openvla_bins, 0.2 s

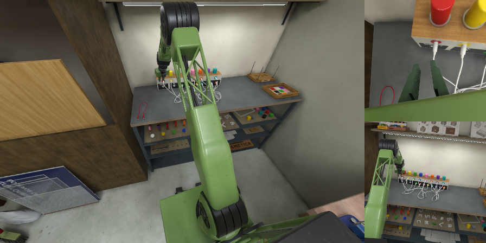R -190 -371 1101, -22 35 91, 87 -34 34, 24. Base. Camera 648, 0 -71 -71

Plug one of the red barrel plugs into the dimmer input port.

128 128 128 128 128 128 60 128 128 128
